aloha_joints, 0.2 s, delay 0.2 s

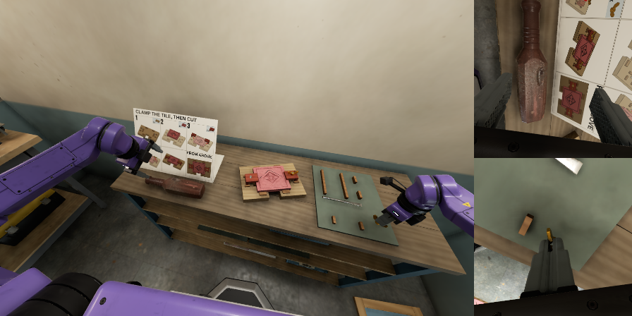R joints 145 90 24 105 58 96 -47, 423 -480 75, -1 0 -100, 55 -83 0, 3. L joints 143 91 45 124 53 95 83, 470 381 205, 39 1 -92, 90 -21 38, 94. Torso joints 794. Base. Camera 128 10 649, 67 10 -73, 14 -99 0
[2.502, 1.588, 0.794, 2.157, 0.918, 1.651, 1.456, 1.00, 2.536, 1.572, 0.424, 1.831, 1.011, 1.681, -0.828, 0.03, 0.794, 0.000, 0.000, 0.000]

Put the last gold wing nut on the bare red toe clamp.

[2.502, 1.588, 0.794, 2.158, 0.918, 1.652, 1.456, 1.00, 2.387, 1.238, 0.537, 1.932, 1.283, 1.506, -0.483, 0.00, 0.794, 0.000, 0.000, 0.000]
